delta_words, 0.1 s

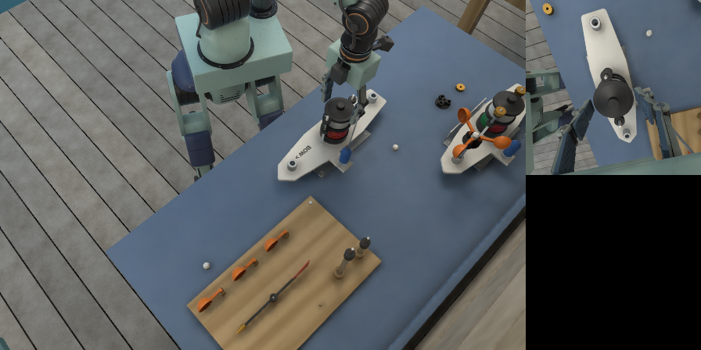R 190 837 635, 0 100 1, 68 0 -73, 79. Base. Camera 1004, 0 88 47, 100 0 0

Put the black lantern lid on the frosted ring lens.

R right 0 tipaway 0 open 8 B500500500
